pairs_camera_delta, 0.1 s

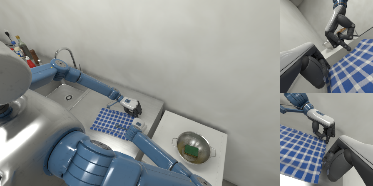R -53 288 1192, -21 58 79, 45 -66 61, 0, tips 30 62 114, 25 67 177, 9 62 106, -14 57 94, -31 55 85. L -24 202 1288, 42 78 47, -79 5 61, 0, tips 30 -63 114, 24 -68 177, 9 -62 105, -15 -58 94, -31 -55 85. Camera 1149, 3 -69 -72

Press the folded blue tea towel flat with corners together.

R: position x=-2 y=+0 z=+5 rotation rx=+0.1 ry=+0.0 rz=+0.0 thumb thumb_x=+0 thumb_y=+1 thumb_z=+0 index index_x=-1 index_y=+0 index_z=+0 middle middle_x=+0 middle_y=+0 middle_z=+1 ring ring_x=+0 ring_y=+0 ring_z=+0 little little_x=+0 little_y=+0 little_z=+0 | L: position x=-1 y=+3 z=+3 rotation rx=+0.1 ry=-0.2 rz=-0.1 grip=+1 thumb thumb_x=+1 thumb_y=+0 thumb_z=+0 index index_x=+0 index_y=+0 index_z=+0 middle middle_x=+0 middle_y=+0 middle_z=+0 ring ring_x=+0 ring_y=+0 ring_z=+0 little little_x=+0 little_y=+0 little_z=+0
